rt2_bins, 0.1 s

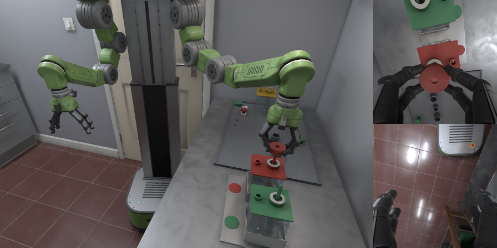R 374 -266 972, 0 0 -100, 0 100 0, 126, tips 18 -74 147, 18 74 147, -18 74 147, -18 -74 147. L 546 503 1024, 1 1 -100, -42 -91 -1, 32, tips 19 23 146, 18 -25 146, -18 -24 146, -18 23 146. Base. Camera 1124 243 1454, -85 -4 -52, -4 100 -1

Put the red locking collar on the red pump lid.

0 128 128 128 128 128 128 0 128 128 128 128 128 128 128 128 128 128 128 128 128 128 126 128 128 128 221 128 128 128 128 128 128 128 128 128 128 128 128 128 128 128
